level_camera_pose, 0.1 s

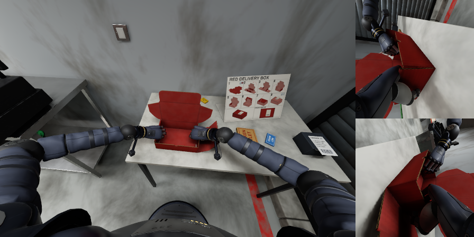R 110 619 399, 2 85 53, -99 -5 11, 0, tips 13 34 108, 20 48 107, 6 46 60, -10 43 56, -22 42 51. L -118 620 415, 6 78 62, -99 -1 11, 4, tips 17 -41 122, 21 -60 123, 4 -61 123, -12 -61 121, -27 -64 110. Base. Camera 647, 0 75 66, 100 0 0
R527655350502585553401495511000t500500500i500500500m500500500r500500500l500500500 L470655354506578562401499511004t500500500i500500500m500500500r500500500l500500500 B500500500

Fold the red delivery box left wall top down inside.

R528657350501585552401495511000t504511494i501497498m500499502 L471657355505575566401496512000t500487495i500502499m500501500r500501500
